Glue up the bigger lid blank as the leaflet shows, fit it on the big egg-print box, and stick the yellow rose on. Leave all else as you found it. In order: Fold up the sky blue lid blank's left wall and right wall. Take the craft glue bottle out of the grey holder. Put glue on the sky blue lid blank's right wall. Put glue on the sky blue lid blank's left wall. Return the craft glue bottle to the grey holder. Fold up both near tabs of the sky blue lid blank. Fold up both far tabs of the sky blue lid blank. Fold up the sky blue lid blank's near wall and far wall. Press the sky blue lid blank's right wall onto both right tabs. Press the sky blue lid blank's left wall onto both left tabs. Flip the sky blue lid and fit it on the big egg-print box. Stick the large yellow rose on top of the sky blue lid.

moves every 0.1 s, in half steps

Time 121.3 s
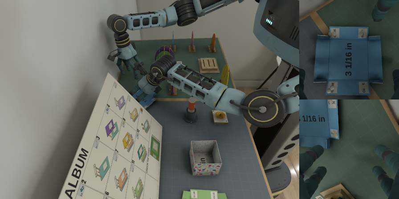C544 R469631429513598488426518565069t519458631i519543632m481543631r481457631e532583465 L479639401458582538567500574111t519576625i519424625m481424625r481576625e564595334

Rt500511500i500489500m500489500r500512500 L504538498
Rt500512500i500489500m500489500r500512500 L503524497
Rt500511500i500488500m500488500r500512500 L503516497
Rt500506500i500494500m500494500r500505500
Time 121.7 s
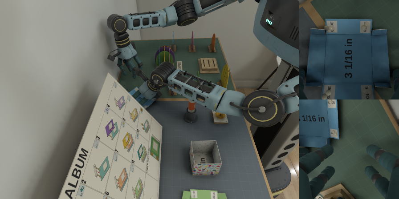C544 R469631429513598488426518565046t519470632i519533632m481532631r481469631e532583465 L479645401458582538567500574111t519576625i519424625m481424625r481576625e565597335

Rt500504500i500494500m500494500r500505500
Rt500503499i500496499m500496499r500504499
Rt500507498i500491498m500491498r500509498
Rt500500499i500498500m500498500r500501500
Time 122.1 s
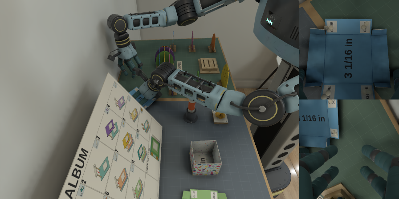C544 R469631429513598488426518565031t519477631i519524631m481524631r481477631e532583465 L479645401458582538567500574111t519576625i519424625m481424625r481576625e565597336

L501504498t500494504i500505504m500506504r500495504
Rt500497501 L500502500t500488506i500511506m500512506r500489506
Ri500501500m500501500 L497500503t500488505i500512505m500512506r500488506
L497500503t500488503i500513503m500513505r500485505
